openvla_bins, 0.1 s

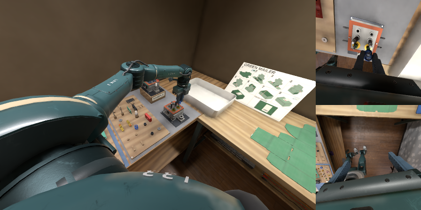R 453 70 52, 0 74 67, 79 41 -46, 110. L 146 -29 707, 0 74 67, 80 -41 44, 22. Base. Head 38 42. Camera 579, 0 -74 -67

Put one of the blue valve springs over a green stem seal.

128 128 128 128 128 128 255 128 131 131 128 128 128 43 128 128 128 128 128
